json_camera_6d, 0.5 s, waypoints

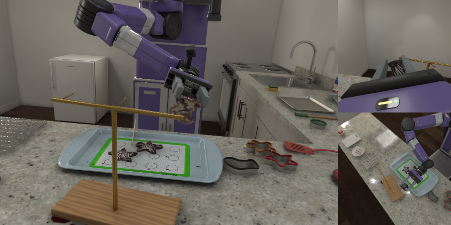R 47 -34 510, 0 31 -95, -93 -34 -11, 45. Camera 398, 6 -94 -33
{"arm": {"position": [0.047, -0.034, 0.510], "rotation": [0.358, -0.888, -0.290, -0.934, -0.340, -0.114], "gripper": 0.045}}

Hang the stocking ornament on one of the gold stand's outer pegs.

{"arm": {"position": [0.042, -0.024, 0.496], "rotation": [0.393, -0.911, -0.129, -0.919, -0.385, -0.080], "gripper": 0.039}}
